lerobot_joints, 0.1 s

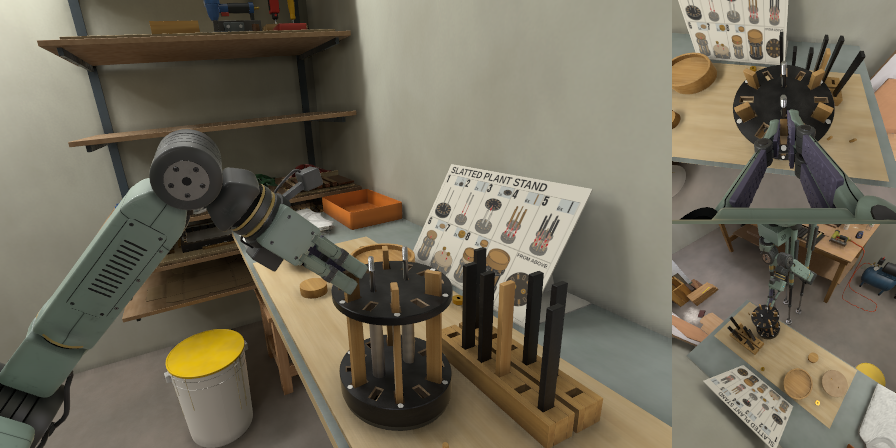R joints -108 75 47 122 97 91 -18, 568 360 1046, 69 15 -71, 21 -98 0, 8. Torso joints 613. Base. Camera 444 -100 1272, 23 92 -31, 96 -27 -9
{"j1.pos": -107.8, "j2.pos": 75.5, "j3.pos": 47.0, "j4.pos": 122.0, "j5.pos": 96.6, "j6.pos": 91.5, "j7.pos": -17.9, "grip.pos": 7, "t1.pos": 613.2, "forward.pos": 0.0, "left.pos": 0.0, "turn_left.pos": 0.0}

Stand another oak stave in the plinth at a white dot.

{"j1.pos": -108.4, "j2.pos": 74.3, "j3.pos": 47.9, "j4.pos": 122.9, "j5.pos": 97.5, "j6.pos": 91.0, "j7.pos": -17.6, "grip.pos": 19, "t1.pos": 613.3, "forward.pos": 0.1, "left.pos": 0.1, "turn_left.pos": 0.0}
